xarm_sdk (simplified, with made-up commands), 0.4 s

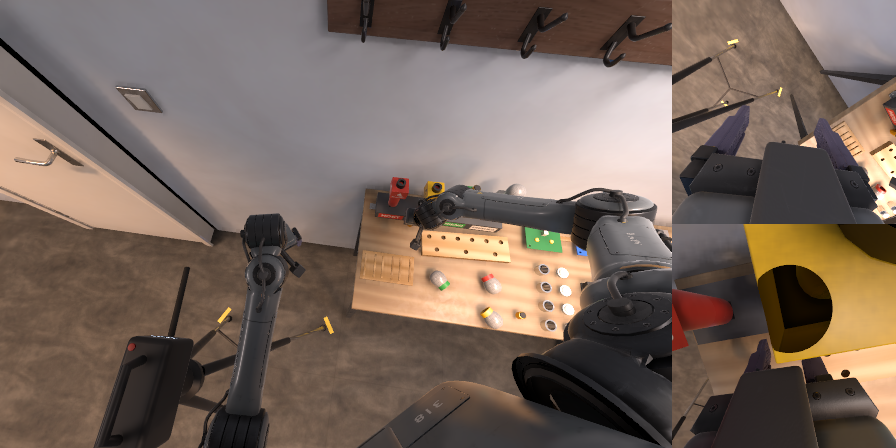R 374 -449 62, 22 -19 -96, -65 -76 0, 42. L 462 -11 241, 12 0 -99, 0 -100 0, 94. Base. Camera 207 -29 966, 31 -19 -93, -53 -85 0
right.set_servo_cartesian([374.2, -449.2, 62.3, 179.8, -17.2, -40.1])
right.set_gripper_position(383)
left.set_servo_cartesian([461.6, -11.5, 240.7, 180.0, -6.9, -0.1])
left.set_gripper_position(850)
base.move(0.0, 0.0, 0.0)

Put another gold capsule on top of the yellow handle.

right.set_servo_cartesian([374.1, -448.2, 28.3, 179.9, -17.3, -40.2])
left.set_servo_cartesian([461.6, -11.6, 240.8, 180.0, -6.9, -0.1])
base.move(-0.1, -0.2, 0.0)
